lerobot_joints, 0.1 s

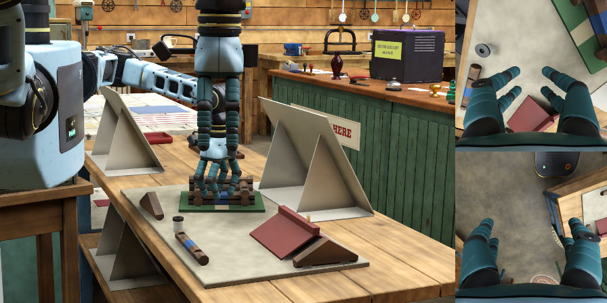R joints -8 132 29 115 -45 86 128, 376 -257 348, 0 0 -100, 0 100 0, 112, tips 19 -66 131, 19 66 131, -19 66 131, -19 -66 131. L joints 86 89 -99 121 -97 80 84, 371 372 97, 0 0 -100, 63 78 0, 32, tips 19 24 131, 19 -25 131, -19 -24 131, -19 25 131. Torso joints 675. Base. Camera 384 -1210 516, 1 98 -20, 100 0 1
{"right_j1.pos": -8.3, "right_j2.pos": 132.2, "right_j3.pos": 29.4, "right_j4.pos": 115.4, "right_j5.pos": -45.3, "right_j6.pos": 85.8, "right_j7.pos": 128.1, "right_grip.pos": 100, "right_thumb_x.pos": 18.6, "right_thumb_y.pos": -65.9, "right_thumb_z.pos": 131.2, "right_index_x.pos": 18.6, "right_index_y.pos": 65.7, "right_index_z.pos": 131.2, "right_middle_x.pos": -18.6, "right_middle_y.pos": 65.7, "right_middle_z.pos": 131.2, "right_ring_x.pos": -18.6, "right_ring_y.pos": -65.7, "right_ring_z.pos": 131.2, "left_j1.pos": 86.3, "left_j2.pos": 88.8, "left_j3.pos": -98.6, "left_j4.pos": 121.1, "left_j5.pos": -96.7, "left_j6.pos": 79.7, "left_j7.pos": 83.8, "left_grip.pos": 29, "left_thumb_x.pos": 18.8, "left_thumb_y.pos": 24.1, "left_thumb_z.pos": 131.3, "left_index_x.pos": 18.6, "left_index_y.pos": -24.6, "left_index_z.pos": 130.8, "left_middle_x.pos": -18.6, "left_middle_y.pos": -24.3, "left_middle_z.pos": 131.0, "left_ring_x.pos": -18.6, "left_ring_y.pos": 24.7, "left_ring_z.pos": 130.7, "t1.pos": 674.6, "forward.pos": 0.0, "left.pos": 0.0, "turn_left.pos": 0.0}

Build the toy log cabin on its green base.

{"right_j1.pos": -8.2, "right_j2.pos": 132.2, "right_j3.pos": 29.3, "right_j4.pos": 115.4, "right_j5.pos": -45.3, "right_j6.pos": 85.8, "right_j7.pos": 128.1, "right_grip.pos": 100, "right_thumb_x.pos": 18.6, "right_thumb_y.pos": -65.8, "right_thumb_z.pos": 131.2, "right_index_x.pos": 18.6, "right_index_y.pos": 65.7, "right_index_z.pos": 131.2, "right_middle_x.pos": -18.6, "right_middle_y.pos": 65.7, "right_middle_z.pos": 131.2, "right_ring_x.pos": -18.6, "right_ring_y.pos": -65.7, "right_ring_z.pos": 131.2, "left_j1.pos": 84.5, "left_j2.pos": 83.8, "left_j3.pos": -98.4, "left_j4.pos": 130.7, "left_j5.pos": -99.3, "left_j6.pos": 79.8, "left_j7.pos": 85.5, "left_grip.pos": 29, "left_thumb_x.pos": 18.8, "left_thumb_y.pos": 23.8, "left_thumb_z.pos": 131.2, "left_index_x.pos": 18.6, "left_index_y.pos": -24.9, "left_index_z.pos": 130.8, "left_middle_x.pos": -18.6, "left_middle_y.pos": -24.4, "left_middle_z.pos": 130.9, "left_ring_x.pos": -18.6, "left_ring_y.pos": 24.8, "left_ring_z.pos": 130.6, "t1.pos": 674.6, "forward.pos": 0.0, "left.pos": -0.2, "turn_left.pos": 0.0}
